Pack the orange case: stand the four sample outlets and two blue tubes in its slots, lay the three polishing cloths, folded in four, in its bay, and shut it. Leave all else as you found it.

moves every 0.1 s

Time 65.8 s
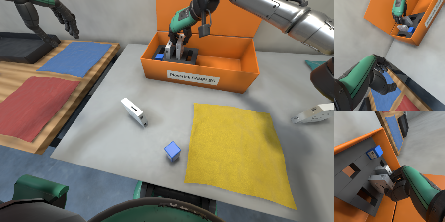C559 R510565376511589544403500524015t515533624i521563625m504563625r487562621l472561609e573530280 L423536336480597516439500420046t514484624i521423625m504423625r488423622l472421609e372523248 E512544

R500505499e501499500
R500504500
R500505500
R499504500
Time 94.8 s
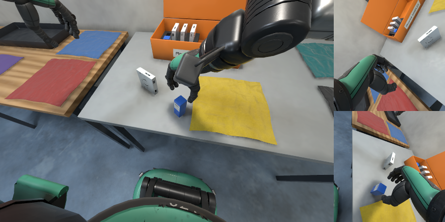C559 R506561302500600500437500577054t515513624i521581625m504581625r487581621l472583609e604518260 L423536336480597516439500420046t514484624i521423625m504423625r488423622l472421609e372523248 E512544

hold
R500500500
hold
R500501499500501500500
R499503498
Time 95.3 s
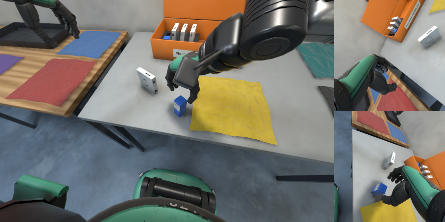C559 R506561301500600500437500578054t515513624i521581625m504581625r487581621l472583609e604518260 L423536336480597516439500420046t514484624i521423625m504423625r488423622l472421609e372523248 E512544

R498506497501502500500
R498510497501502500500
R499513497
R499514498
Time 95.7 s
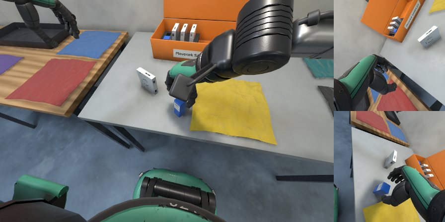C559 R505566300500600501439499579054t515513624i521581625m504581625r487581621l472583609e604519261 L423536336480597516439500420046t514484624i521423625m504423625r488423622l472421609e372523248 E512544

R500514499
R500514500500500499500e500501501
R500513500e500501501
R500509500
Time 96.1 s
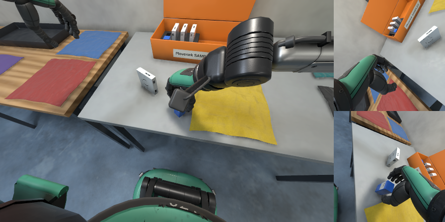C559 R505571300501600501439500579054t515513624i521581625m504581625r487581621l472583609e604521261 L423536336480597516439500420046t514484624i521423625m504423625r488423622l472421609e372523248 E512544

R500506500
hold
hold
hold
Rt500505500i500495500m500495500r500495500l500496500
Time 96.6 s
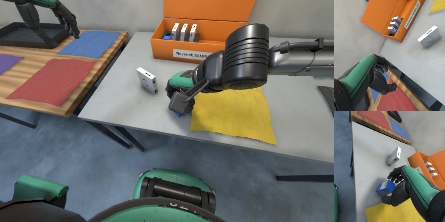C559 R505572300501600500439500579053t515513624i521581625m504581625r487581621l472583609e604522262 L423536336480597516439500420046t514484624i521423625m504423625r488423622l472421609e372523248 E512544

Rt501506500i500497500m500499500
Rt500502500m500498500r500498500l500499500
Rt500502500i500499500m500499500r500499500l500499500
Rt501508500i500495500m500496500
Rt500501500i500499500m500499500
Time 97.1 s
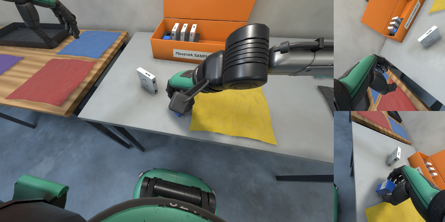C559 R505572300501600500439500579043t515519624i521576625m504577625r487577621l472580609e604522262 L423536336480597516439500420046t514484624i521423625m504423625r488423622l472421609e372523248 E512544

Rt500505500i500497500m500498500r500496500l500496500
Rt499500500m500498500r500498500l500498500
Rt500503500m500499500r500497500l500497500
Rt501509498i500495499m500497499
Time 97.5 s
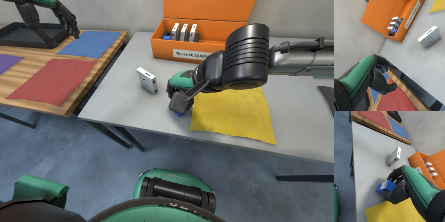C559 R505572301501600500439500579038t515522624i521574625m504575625r487574621l472577609e604522262 L423536336480597516439500420046t514484624i521423625m504423625r488423622l472421609e372523248 E512544

Rt500502500i500497500m500495500r500496500l500496500
Rt500502500m500498500r500497500
Rt500506499i500496500m500498500
Rt501515497i500492499m500496499
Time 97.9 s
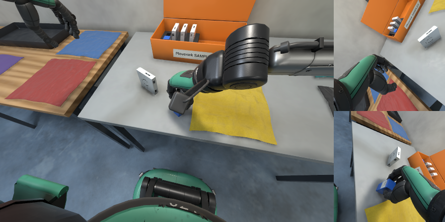C559 R505572301501600500439500579028t515528623i521570625m504571625r487571621l472573609e604522262 L423536336480597516439500420046t514484624i521423625m504423625r488423622l472421609e372523248 E512544

Rt500496501i500501500m500498500r500498500l500498500
Rt500498501i500499500m500499500r500495500l500495500
Rt500506499i500495499m500499500
Rt501515496i500492498m500497499r500501500l501500500
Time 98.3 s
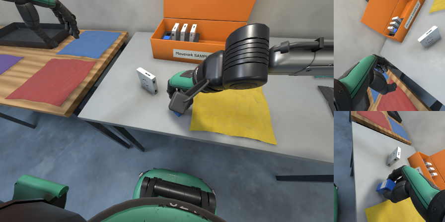C559 R505572301501600500439500579028t515527624i521569625m504570625r487567621l472569609e604522262 L423536336480597516439500420046t514484624i521423625m504423625r488423622l472421609e372523248 E512544

Rr500499500l501499500
Rt501514496i499491498m500495499r500498500l500497500
Ri499490498m500494499
Rr500498500
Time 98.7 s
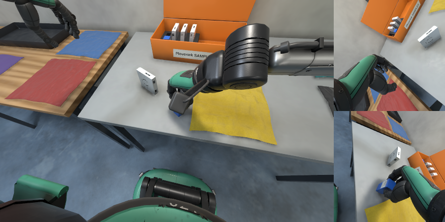C559 R505572301501600500439500579025t515529624i521569625m504570625r487565621l472567609e604522262 L423536336480597516439500420046t514484624i521423625m504423625r488423622l472421609e372523248 E512544

hold
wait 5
R500496499 L503500500
R500491499 L507501499
R500483500 L513501499500501500500
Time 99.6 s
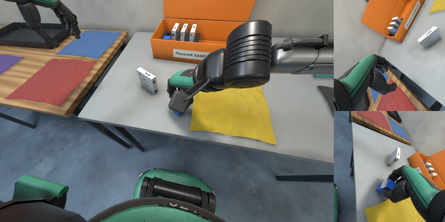C559 R505571300501600501439500579025t515529624i521569625m504570625r487564621l472566609e604521261 L424536336480597516439500420046t514484624i521423625m504423625r488423622l472421609e372523248 E512544

R501478500500501500500 L517502499500502501500
R504472500500503501500 L522503499501502501500
R508470498500505500500 L525503498
R512468497500507500500 L527503497501501501500
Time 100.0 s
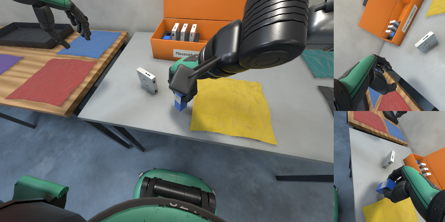C559 R506561300500600500442500581025t515529624i521569625m504570625r487564621l472566609e604517260 L432538335479596517438500422046t514484624i521423625m504423625r488423622l472421609e373524253 E512544

R515469496500508500500e508483487 L527503498501502501500
R518470496500509500500 L527504498
R519472497499510500500 L527503498500502501500
R521477499499510500500 L528503498500502501500
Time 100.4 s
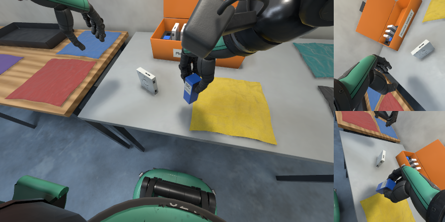C559 R513549298500600500452500588025t515529624i521569625m504570625r487564621l472566609e608511254 L443539335479596518436500423046t514484624i521423625m504423625r488423622l472421609e376527262 E512544

R525483502500510500500 L528503499501502501500
R530489504500510500500 L527504499501502501500
R532493505500511500500 L527504498
R533495506500511500500 L527504498500502501500
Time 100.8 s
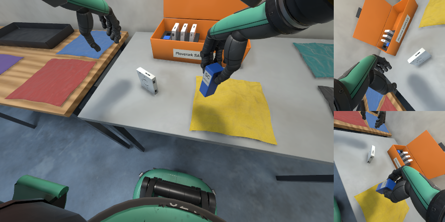C559 R524543300499600500466500594025t515529624i521569625m504570625r487564621l472566609e613511247 L454541334478596519434500425046t514484624i521423625m504423625r488423622l472421609e380529271 E512544

R533495507500511499500 L527504498501502501500
R534495507500510499500 L526505498501502501500e515502520
R533495507500510500500 L525507498
R533495506500511500500 L523510497
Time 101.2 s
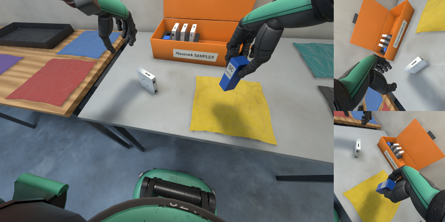C559 R538542302499600500480500598025t515529624i521569625m504570625r487564621l472566609e617513239 L464543333477595521433500426046t514484624i521423625m504423625r488423622l472421609e386531279 E512544

R533495507500511500500e507502483 L522513497500501500500
R533495507500511499500e507501482 L520516497
R533495507500511499500 L519518497
R533495506500511500500 L516521497
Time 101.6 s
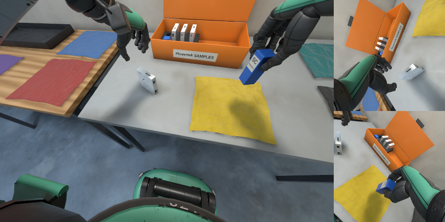C559 R552540305500600500495500600025t515529624i521569625m504570625r487564621l472566609e620514232 L473549332477595521432500427046t514484624i521423625m504423625r488423622l472421609e391534284 E512544

R533495507500510500500 L513520498
R530496506500509500500 L507520499
R525496504500508499500 L503518499
R518497503500506499500 L500514500
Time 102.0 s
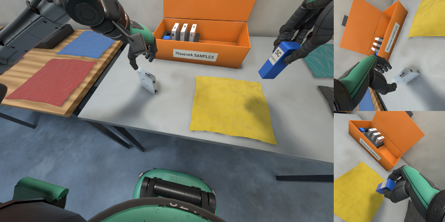C559 R564538308499600500509500600025t515529624i521569625m504570625r487564621l472566609e622516227 L476557332477595521432500427046t514484624i521423625m504423625r488423622l472421609e392537285 E512544

R511498502500504499500 L500510500
R506499501 L500505500
R502499500500501500500
R500499500
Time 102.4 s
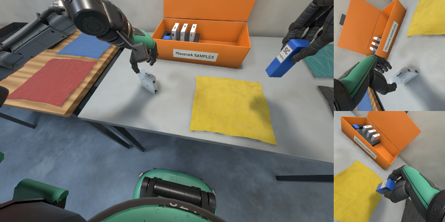C559 R567537308500600500513500599025t515529624i521569625m504570625r487564621l472566609e622516226 L476560332478595521432500427046t514484624i521423625m504423625r488423622l472421609e392538284 E512544

hold
hold
L498505497501500501500
L497510495
L497515496
